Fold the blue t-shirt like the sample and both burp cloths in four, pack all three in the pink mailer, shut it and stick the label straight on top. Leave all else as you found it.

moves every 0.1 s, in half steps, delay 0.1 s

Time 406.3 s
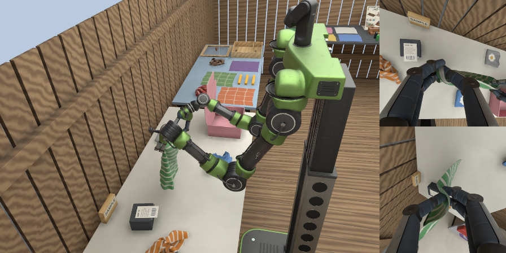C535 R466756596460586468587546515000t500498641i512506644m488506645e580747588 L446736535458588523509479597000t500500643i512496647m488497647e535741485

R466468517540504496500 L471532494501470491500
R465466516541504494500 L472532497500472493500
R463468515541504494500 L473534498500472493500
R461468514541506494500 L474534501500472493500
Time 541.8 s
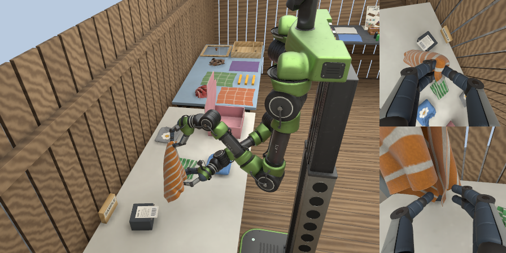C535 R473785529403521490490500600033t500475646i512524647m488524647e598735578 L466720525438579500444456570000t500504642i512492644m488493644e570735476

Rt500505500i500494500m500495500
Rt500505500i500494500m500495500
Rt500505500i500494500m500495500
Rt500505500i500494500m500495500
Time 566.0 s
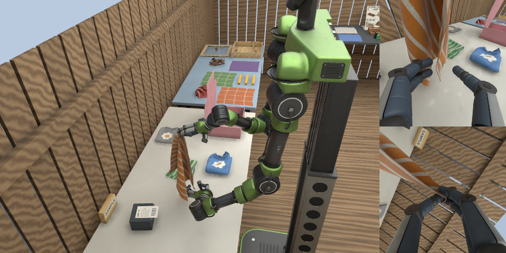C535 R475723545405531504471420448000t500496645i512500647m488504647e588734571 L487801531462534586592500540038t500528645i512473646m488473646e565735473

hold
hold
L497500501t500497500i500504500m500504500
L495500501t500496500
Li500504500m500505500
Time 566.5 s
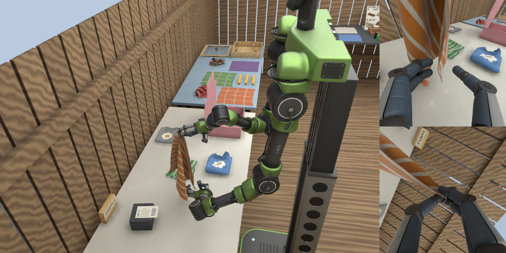C535 R475723545405531504471420448000t500496645i512500647m488504647e588734571 L487801531462534586592500540035t500527645i512474646m488474646e564735473

Lt500496500i500504500m500505500
L501498503i500504500m500505500
Lt500496500i500504500m500505500
L502498501i500504500m500505500
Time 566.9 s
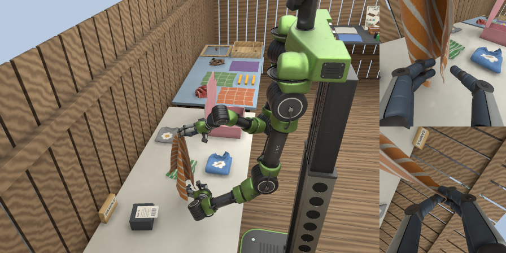C535 R475723545405531504471420448000t500496645i512500647m488504647e588734571 L486801531462534586592500540026t500522645i512479646m488480646e564735473

Lt500496500i500504500m500504500
Li500504500m500505500
Lt500496500i500504500m500505500
Li500504500m500505500
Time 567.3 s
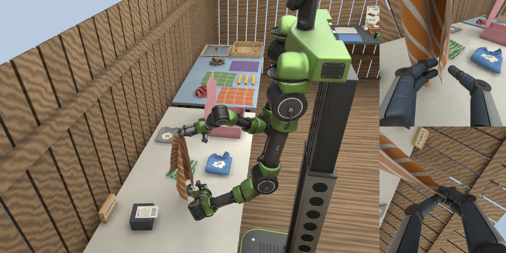C535 R475723545405531504471420448000t500496645i512500647m488504647e588734571 L486801531462534586592500540017t500518645i512484646m488485646e564735473

Lt500497500i500504500m500505500
Lt500497500i500504500m500505500
Lt500497501i500504500m500505500
Lt500497501i500504500m500505500
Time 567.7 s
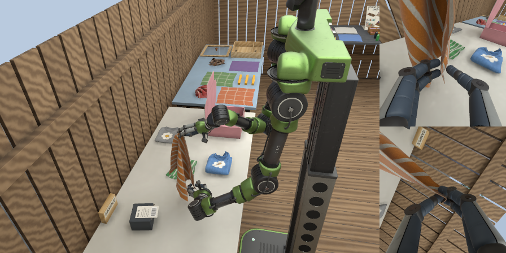C535 R475723545405531504471420448000t500496645i512500647m488504647e588734571 L486801531462534586592500540008t500514645i512488646m488491647e564735473

Lt500496500i500505500m500504500
Lt500495500i500505500m500504500
Lt500495500i500505500m500505500
Lt500495500i500505500
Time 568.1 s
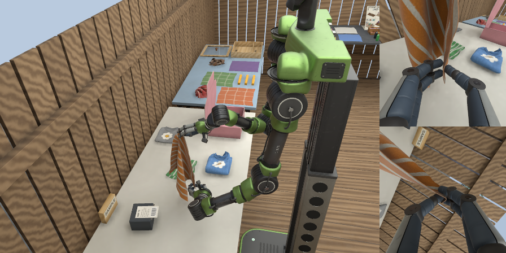C535 R475723545405531504471420448000t500496645i512500647m488504647e588734571 L486801531462534586592500540000t500510645i512493647m488495647e564735473

Lt500494500i500505500
Lt500493499i500505500
Lt500492496i500506497m500508496
Lt500482490i500514493m500516492
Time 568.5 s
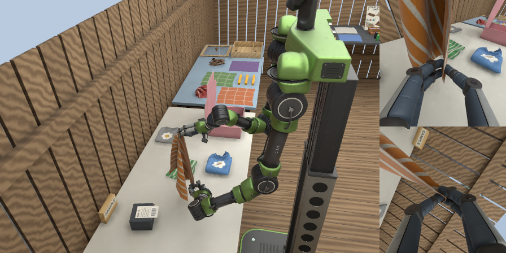C535 R475723545405531504471420448000t500496645i512500647m488504647e588734571 L486801531462534586592500540000t500508647i512496648m488496648e564735473

Lt500474484i500521489m500523488
Lt500473484i500521489m500523488
hold
Li500520489
hold
R503498502 L502498497499500502500
R505494503497500501500 L503492488498498503500
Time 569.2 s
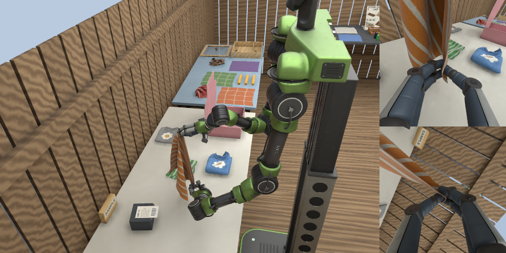C535 R475723545405531504471420448000t500496645i512500647m488504647e588734571 L486801531462534586592500540000t500506645i512498647m488498647e564735473

R509492505496500500500 L503484476497496510500
R515488507493502500500 L503476460494494513500
R518486509490502501500 L503468445491492518500
R521486508490504501500 L502464438489490519500
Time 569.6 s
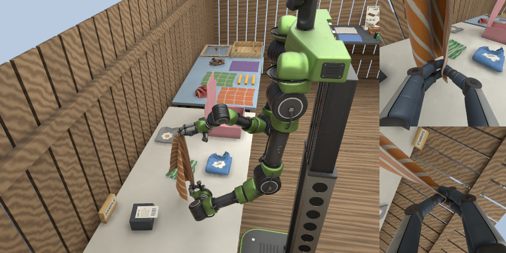C535 R476722545405531504471418450000t500496645i512500647m488504647e588734572 L486799527460534585591504542000t500506645i512498647m488498647e567735473

R521488508490504501500 L501462437489488519500
R521492508490504501500 L501462437490488520500
R521494508490504501500 L496460437489490522500
R522498506488506500500 L495460439484490523500
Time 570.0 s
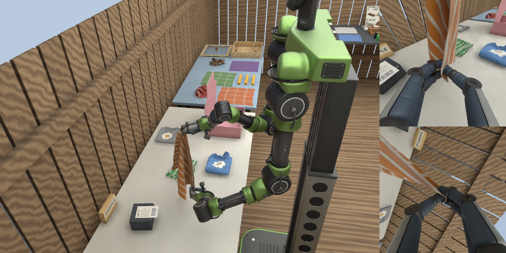C535 R479720546405531504471415456000t500496645i512500647m488504647e590734573 L486792515450534579587518547000t500506645i512498647m488498647e578735473

R523500505487508499500 L493460438478492524500
R524502503487508499500 L493458438473492526500
R527506502487510499500 L493458438470494526500
R528508500487510499500 L492456439467494527500
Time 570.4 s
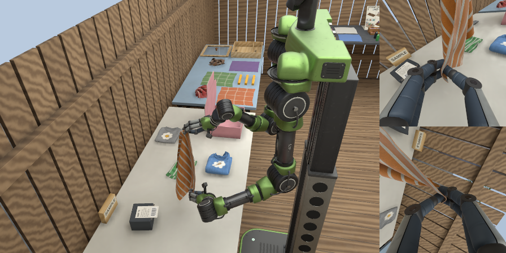C535 R482720547405532506468412463000t500496645i512500647m488503647e592735574 L485786505442537572581536547000t500506645i512498647m488498647e585735475

R528512500485512498500 L492456439467494527500
R528514500485510498500 L491456441466494529500
R527518502485512498500 L492454444466494529500
R527520502483512497500 L492454448464494525500
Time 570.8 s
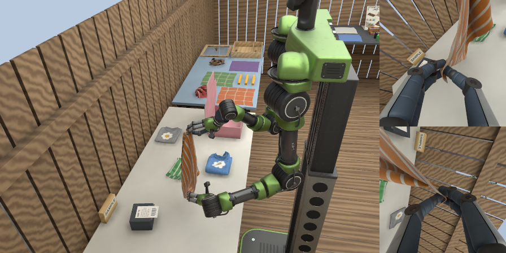C535 R487723547406533509465410473000t500496645i512500647m488503647e595735575 L483779494434540563572556541000t500506645i512498647m488498647e590734477

R527526502483514494500 L494452452461496521500
R527532502483514494500 L495452455458496519500
R528542503483516494500 L495452457456496518500
R527552505484516492500 L496450460456496518500
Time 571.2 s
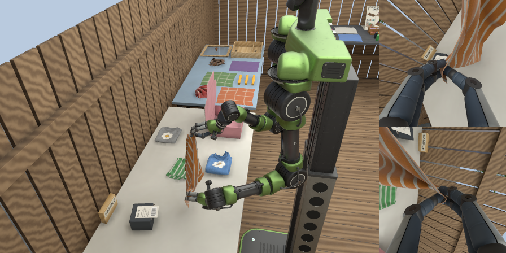C535 R491727548408537513461409485000t500496645i512501647m488503647e598735577 L482771486427545552564572528000t500506645i512498647m488498647e594733479

R527560505482516491500 L498450461457494516500
R527568505482516491500 L498450464457494516500
R529576506482516491500 L498448464456494515500
R529582506482516491500 L497448466456496515500
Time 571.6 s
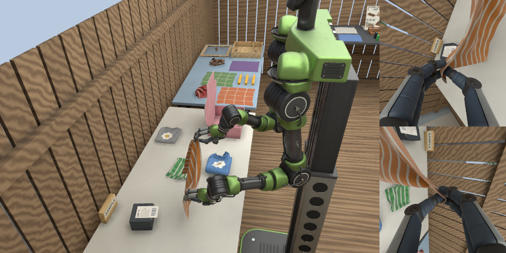C535 R495738549412543518456410498000t500496645i512501647m488503647e603735580 L481764479422549538556582510000t500506645i512498647m488498647e597732479

R526582507482516491500 L499450471458496515500
R522572506485514493500 L500456477464496513500t500475485
R517556506489510495500 L500466484472498511500
R512534503 L501480491484498507500
